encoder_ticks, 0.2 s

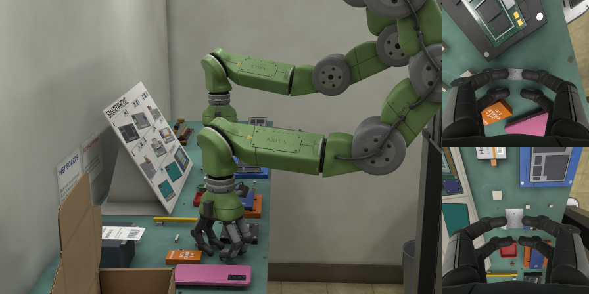R joints 15 -32 83 48 137 123 -58, 438 -291 86, -1 0 -100, -100 0 1, 21, tips 18 -19 131, 18 18 131, -18 12 128, -18 -12 128. L joints -10 -29 51 74 39 -117 15, 398 144 -2, 0 1 -100, -83 56 0, 18, tips 18 17 131, 18 -17 131, -18 -16 131, -18 16 130. Torso joints 760. Base. Camera 286 1303 564, 9 -96 -27, -100 -9 -2
2216,1683,2990,2598,3610,3453,1393,21,18,-19,131,18,18,131,-18,12,128,-18,-12,128,1937,1718,2625,2886,2492,714,2223,18,18,17,131,18,-17,131,-18,-16,131,-18,16,130,760,0,0,2048

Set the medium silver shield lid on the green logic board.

2216,1686,2989,2596,3609,3453,1393,6,18,-16,129,18,12,128,-18,12,128,-18,-12,128,1936,1720,2622,2884,2489,719,2222,3,18,17,130,18,-15,130,-18,-14,130,-18,14,129,760,0,0,2048
